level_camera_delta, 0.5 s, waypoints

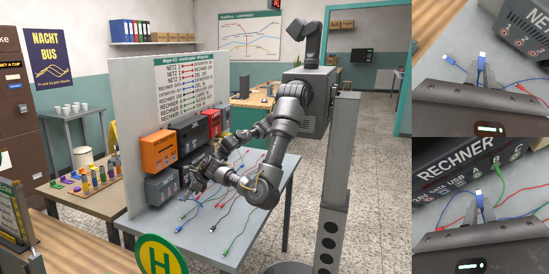R 21 670 1471, -46 79 40, 67 1 74, 15. L -115 672 1129, -61 79 6, 11 1 99, 15. Base. Camera 1622, -1 32 95, 100 3 0

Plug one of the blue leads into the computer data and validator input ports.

R470499460500474500485 L519500506500517500486 B500500500
